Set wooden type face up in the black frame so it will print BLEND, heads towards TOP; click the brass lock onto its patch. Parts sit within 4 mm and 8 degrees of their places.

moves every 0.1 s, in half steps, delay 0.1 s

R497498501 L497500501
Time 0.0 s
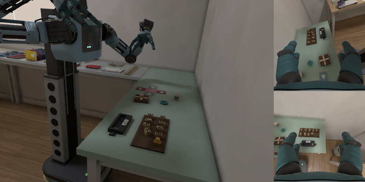C520 R458502404575562478478491403112t519434631i519566631m481566631r481434631e355513412 L509527508487556418409526532112t519566631i519434631m481434631r481566631e491554595

R497504501 L497504501
R497514503e500516500 L497514501e500516500
R499530504e500534500 L499530502e500532500
R499548504e499548502 L499548504e497548501
R499560502e495554507 L499560502e494556504
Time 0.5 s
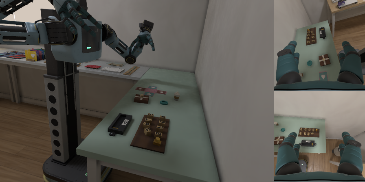C520 R458506404575562478478492403112t519434631i519566631m481566631r481434631e355517412 L508530508487556418409526532112t519566631i519434631m481434631r481566631e491559595

R497562501e495556507 L497562501e494558504
R497558501e497556503 L497558501e497556501
R497552501e500554500 L497552503e500554500
R497552501e500554500 L497552501e500554500
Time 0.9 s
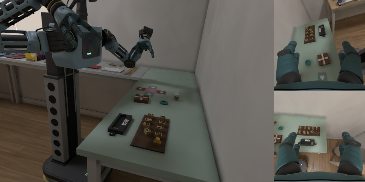C520 R458515404575562478478491403112t519434631i519566631m481566631r481434631e354524413 L509539508487556418409526532112t519566631i519434631m481434631r481566631e490566596

R499550502e501552498 L499550502e502552501
R499552502e500554500 L499554502e500554500
R499550504e500554500 L499552502e500554500
R497546503e503552497 L497546501e503550497
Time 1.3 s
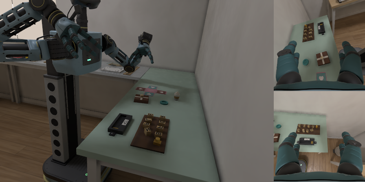C520 R458523404575562478478492403112t519434631i519566631m481566631r481434631e354533413 L509548508487556418409526532112t519566631i519434631m481434631r481566631e490575596

R497532503e507544492 L497532501e509542495
R497518501
hold
hold
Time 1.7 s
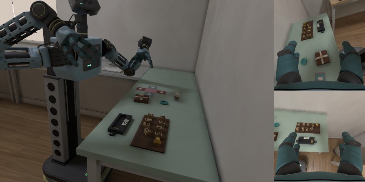C520 R458530404575562478478492403112t519434631i519566631m481566631r481434631e355540412 L509554508487556418409526532112t519566631i519434631m481434631r481566631e491582595

hold
R507502498t500503500i500497500m500497500r500503500
R521504495500502500500t500512500i500488500m500488500r500512500
R543510489500504500500
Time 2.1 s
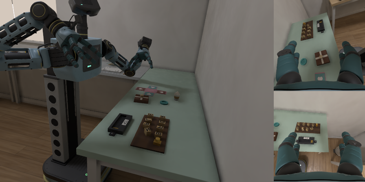C520 R458530404575562478478491403112t519435631i519565631m481565631r481435631e355540412 L508554508487556418409526532112t519566631i519434631m481434631r481566631e491582595

R562514486501508503500t500511500i500489500m500489500r500511500
R584522490500516504500t500511499i500490499m500490499r500510499
R599530500502524505500t500511500i500489500m500489500r500511500
R606538520503534508500t500511500i500489500m500489500r500511500
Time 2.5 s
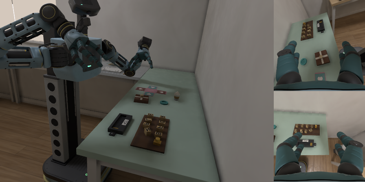C520 R467532402573564475474492404085t519450631i519551631m481551631r481449631e362535405 L508554508487556418409526532112t519566631i519434631m481434631r481566631e491582595

R605544539505542509500t500512500i500488500m500488500r500512500
R602550547509552510500t500512500i500489500m500489500r500511500e750550427
R601556549512560509500t500512500i500489500m500489500r500511500e762556462
R599558544513566510500t500510500i500488500m500488500r500512500e738538497
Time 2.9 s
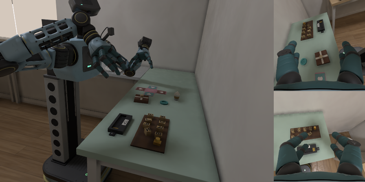C520 R484540405562569463455492411057t519465631i519538631m481538631r481462631e392536390 L509555508487556418409526532112t519566631i519434631m481434631r481566631e491582595

R596560540513570511500t500505500i500490500m500490500r500510500e701508526 Le501502498
R592562534513570511500t500503500i500494500m500494500r500506500e661478538 Le500502500
R590564527513570510500t500503499i500497499m500497499r500503499e632460546
R590566523515570506500t500508499i500491498m500491498r500509498e615458552
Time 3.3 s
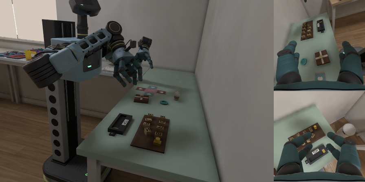C520 R502552411537578450423496437037t519474631i519527631m481527631r481473631e432538393 L509555508487556418409526532112t519566631i519434631m481434631r481566631e491582595

R588568518516570504500t500501500i500499500m500499500r500501500e604458558
R586570517516570502500e595462564
R584572516519568501500e590464570
R582576515518568498500t500498500e586470577
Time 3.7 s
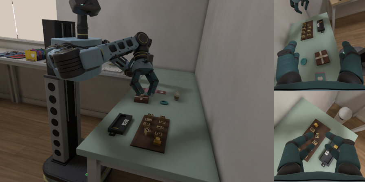C520 R517564415513584448404496471032t519476631i519524631m481524631r481476631e449531403 L509555508487556418409526532112t519566631i519434631m481434631r481566631e491582595

R580582515519568495500e583486583
R575588512518566492500 L497500501
R567590511516560491500
R552586510514548493500
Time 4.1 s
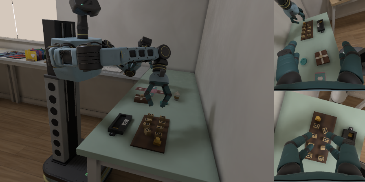C520 R528576417496589454400498504034t519475631i519525631m481525631r481475631e459530413 L509555508487556418409526532112t519566631i519434631m481434631r481566631e491582595

R536578508509534493500
R519558506
R507538503501510496500
R502520501
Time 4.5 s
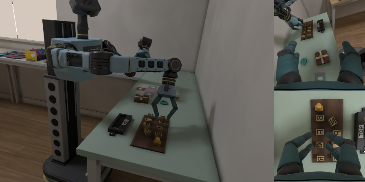C520 R535589419489592462404499526034t519475631i519525631m481525631r481475631e466537422 L509555508487556418409526532112t519566631i519434631m481434631r481566631e491582595

hold
hold
hold
hold
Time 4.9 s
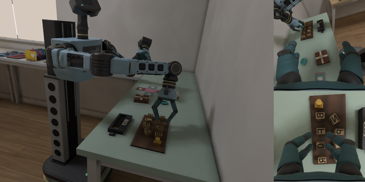C520 R536592419489592462404500528034t519475631i519525631m481525631r481475631e467538423 L509555508487556418409526532112t519566631i519434631m481434631r481566631e491582595

hold
hold
R494498500
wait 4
R497500503502500501500
R495502507
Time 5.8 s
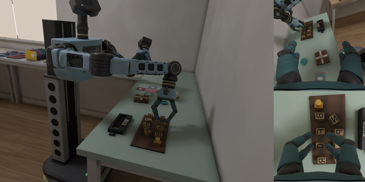C520 R535592419489592462404500528034t519475631i519525631m481525631r481475631e466538422 L509555508487556418409526532112t519566631i519434631m481434631r481566631e491582595

R495506507
R496512505
R497518501
R497522501
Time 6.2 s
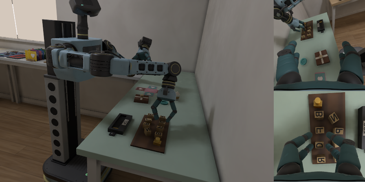C520 R535593420489592462404500528034t519475631i519525631m481525631r481475631e466538423 L509555508487556418409526532112t519566631i519434631m481434631r481566631e491582595

R497520501
R497516501
hold
hold
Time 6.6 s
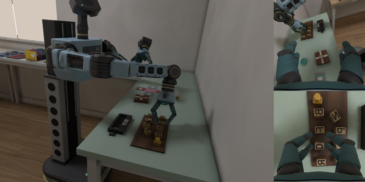C520 R535596420489592462404500528034t519475631i519525631m481525631r481475631e466540423 L509555508487556418409526532112t519566631i519434631m481434631r481566631e491582595

hold
hold
Rm500492500r500508500
hold
hold
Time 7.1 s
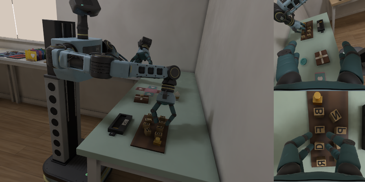C520 R535597420489592463404500528034t519475631i519525631m481522631r481478631e466540423 L509555508487556418409526532112t519566631i519434631m481434631r481566631e491582595

Rm500494499r500506499
Rm500491498r500509498
Rm500488497r500512497
Rm500486496r500514496
Rm500485496r500515496
Rm500484495r500516495
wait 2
R498488499
R496476500500496500500
R488466502500480500500
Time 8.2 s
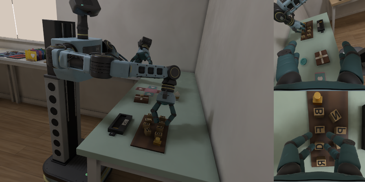C520 R535596420489592462404500528034t519475631i519525631m481519632r481480632e466539423 L509555508487556418409526532112t519566631i519434631m481434631r481566631e491582595

R481464503500462500500
R474468507500442500500
R468472509500428500500
R463480511500418500500
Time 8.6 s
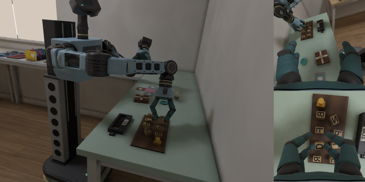C520 R533591420498592461400500505034t519475631i519525631m481519632r481480632e460536414 L509555508487556418409526532112t519566631i519434631m481434631r481566631e491582595

R461484511500414500500
R461488512501414503500
R462490515499414502500
R461490517499414502500
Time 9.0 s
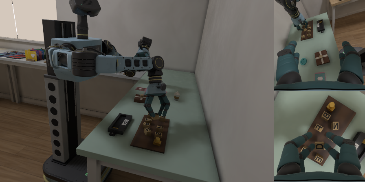C520 R528588422515592463407500464034t519475631i519525631m481519632r481480632e452535406 L509555508487556418409526532112t519566631i519434631m481434631r481566631e491582595

R461492517500414500500
R459494516500412500500
R458496518502412501500
R458496518501412503500
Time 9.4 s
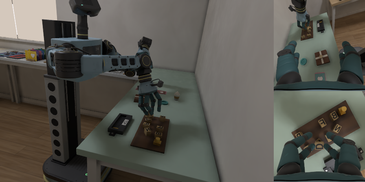C520 R522587425530592474435500424034t519475631i519525631m481519632r481480632e441535398 L509555508487556418409526532112t519566631i519434631m481434631r481566631e491582595

R458496520499414502500
R458496520500414500500
R455498521500414500500e437502479
R456498519502412501500
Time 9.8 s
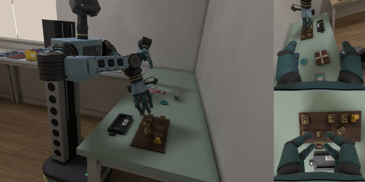C520 R516586428539592491480499402034t519475631i519525631m481519632r481480632e429536392 L509555508487556418409526532112t519566631i519434631m481434631r481566631e491582595

R454498518502412501500
R453500520502412501500
R451500519500412500500
R451502519500412500500
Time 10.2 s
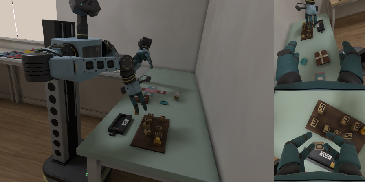C520 R508586432538592511529500404034t519475631i519525631m481519632r481480632e420537390 L508555508487556418409526532112t519566631i519434631m481434631r481566631e491582595

R450502519500412500500
R450504517502412501500
R448506516502412501500
R451510515501414503500
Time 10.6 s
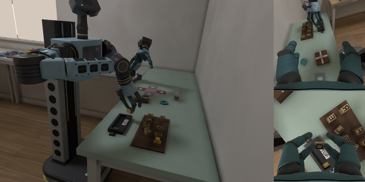C520 R499587435527592530575499434034t519475631i519525631m481519632r481480632e414539389 L508555508487556418409526532112t519566631i519434631m481434631r481566631e491582595

R454514514501420503500
R463518511499440502500
R476522508500462500500e504502500
R487520506500480500500e505500498
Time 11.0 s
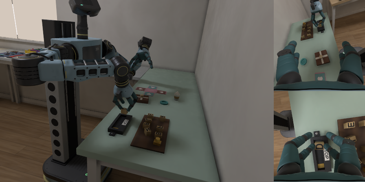C520 R492589438512592538595500470034t519475631i519525631m481519632r481480632e414540389 L509555508487556418409526532112t519566631i519434631m481434631r481566631e491582595

R493516502e504500500
R497510501e504502500
Re502502501
hold
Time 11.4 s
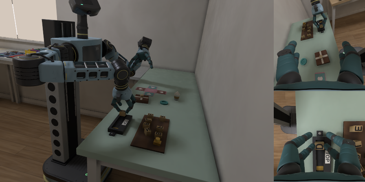C520 R491592438509592539597500476034t519475631i519525631m481519632r481480632e414540389 L509555508487556418409526532112t519566631i519434631m481434631r481566631e491582595

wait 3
R499500502
hold
hold
R499500502
R501504503
R501506503
R499510502
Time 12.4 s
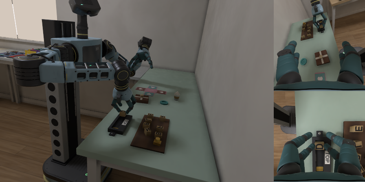C520 R491593438509592539597500476034t519475631i519525631m481519632r481480632e415540389 L508555508487556418409526532112t519566631i519434631m481434631r481566631e491582595

R499510504
R500512506
R500510506
R500510504
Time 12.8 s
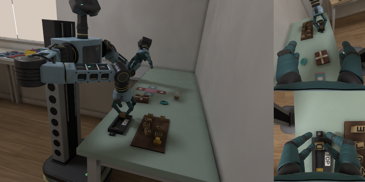C520 R491595439509592539597500476034t519475631i519525631m481519632r481480632e415541389 L508555508487556418409526532112t519566631i519434631m481434631r481566631e491582595

R499510502
hold
R497502501
hold
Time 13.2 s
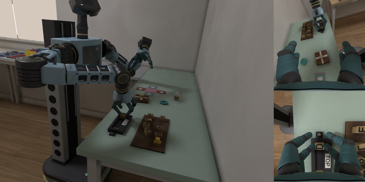C520 R492596439510592539597500476034t519475631i519525631m481519632r481481632e415541389 L509555508487556418409526532112t519566631i519434631m481434631r481566631e491582595

hold
Rm500507500r500493500
Rm500511500r500489500
hold
Rm500506500r500494500
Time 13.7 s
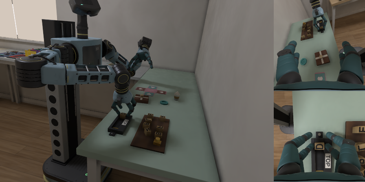C520 R492596439509592539597500476034t519475631i519525631m481526632r481474632e415541389 L509555508487556418409526532112t519566631i519434631m481434631r481566631e491582595

Rm500499499r500501499
Rm500497499r500503499
Rm500497499r500503499
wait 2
R499486502m500499500r500501500
R500474500498504499500
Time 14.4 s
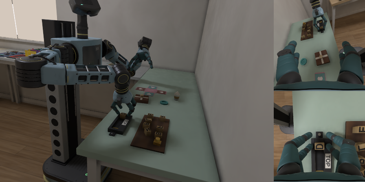C520 R492596439509592539597500476034t519475631i519525631m481526631r481474631e415541389 L509555508487556418409526532112t519566631i519434631m481434631r481566631e491582595

R511464487498514499500
R528462472498528499500
R548468450500548500500
R566476431500564500500
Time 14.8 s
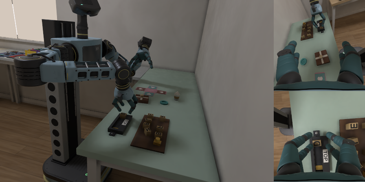C520 R496590435515592537593500463034t519475631i519525631m481526631r481474631e415540389 L508555508487556418409526532112t519566631i519434631m481434631r481566631e491582595

R577484419498578499500e517488505
R582490412498584499500
R584496408498586499500
R584502408498584499500
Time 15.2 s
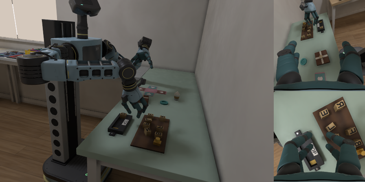C520 R509588421528592527568501426034t519475631i519525631m481526631r481474631e419538389 L509555508487556418409526532112t519566631i519434631m481434631r481566631e491582595

R574508417496576500500
R560510431496564500500
R541512452496546499500
R525510469498528499500
